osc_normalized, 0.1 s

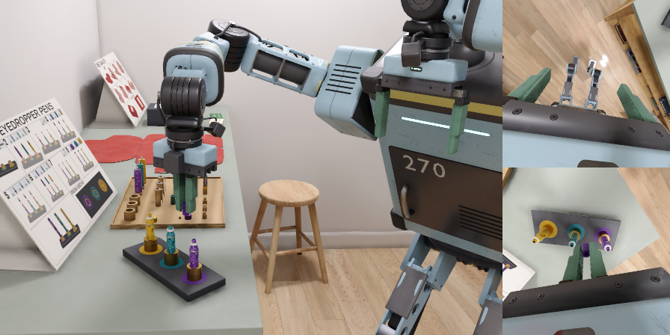R 537 -314 149, -1 -1 -100, -31 95 -1, 12. L 363 42 326, 0 0 -100, 0 -100 0, 110. Base. Camera 1083 393 526, -68 -66 -32, -71 71 2

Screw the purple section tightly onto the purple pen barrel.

[0.031, 0.078, -0.044, -0.004, 0.005, 0.039, 0.84, 0.000, 0.000, 0.000, 0.000, 0.000, 0.000, -1.00, 0.000, 0.000, 0.000]
